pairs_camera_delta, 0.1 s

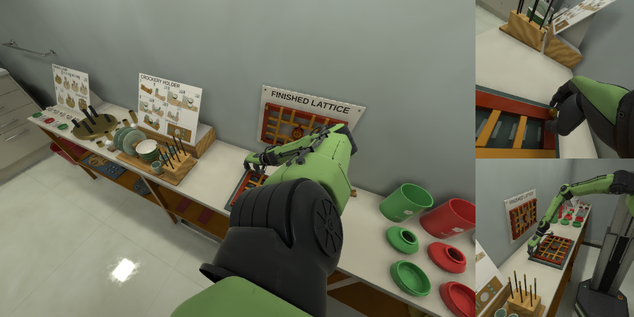R 71 61 923, -2 63 78, -70 -56 44, 31, tips 15 22 125, 24 68 126, 6 67 125, -10 40 66. Base. Head -65 48. Camera 775, 0 -67 -74

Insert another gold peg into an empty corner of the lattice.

position x=+1 y=-2 z=-2 grip=+1 thumb thumb_x=+0 thumb_y=-2 thumb_z=+1 index index_x=+0 index_y=+0 index_z=+0 middle middle_x=+0 middle_y=+0 middle_z=+0 ring ring_x=+0 ring_y=+0 ring_z=+0 | base forward=+0 left=+0 turn_left=+0.0 | head pan=+0.2 tilt=+0.0
